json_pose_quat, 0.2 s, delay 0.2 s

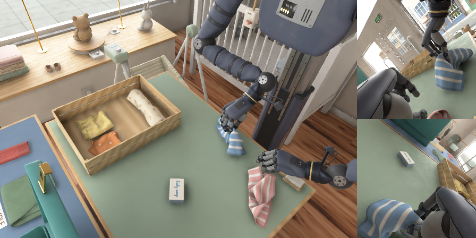R 286 -11 878, 11 -2 -99, 97 -21 11, 2, tips 15 34 126, 21 50 126, 4 52 126, -12 47 121, -28 49 109. L 318 170 882, 22 -52 -83, -31 77 -56, 14, tips 15 -26 124, 15 -68 125, 6 -43 74, -10 -40 66, -21 -39 59. Base. Camera 872 328 1604, -46 -51 -72, -76 65 3
{"right": {"position": [0.286, -0.011, 0.878], "rotation": [0.040, 0.776, 0.629, 0.036], "gripper": 0.002, "thumb": [0.015, 0.034, 0.126], "index": [0.021, 0.050, 0.126], "middle": [0.004, 0.052, 0.126], "ring": [-0.012, 0.047, 0.121], "little": [-0.028, 0.049, 0.109]}, "left": {"position": [0.318, 0.170, 0.882], "rotation": [0.059, -0.185, 0.938, -0.287], "gripper": 0.014, "thumb": [0.015, -0.026, 0.124], "index": [0.015, -0.068, 0.125], "middle": [0.006, -0.043, 0.074], "ring": [-0.010, -0.040, 0.066], "little": [-0.021, -0.039, 0.059]}, "base": [0.000, 0.000, 0.000]}

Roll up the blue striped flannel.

{"right": {"position": [0.294, -0.019, 0.906], "rotation": [0.040, 0.771, 0.635, 0.036], "gripper": 0.000, "thumb": [0.016, 0.050, 0.121], "index": [0.020, 0.044, 0.123], "middle": [0.005, 0.048, 0.124]}, "left": {"thumb": [0.015, -0.027, 0.124], "middle": [0.006, -0.044, 0.075]}}
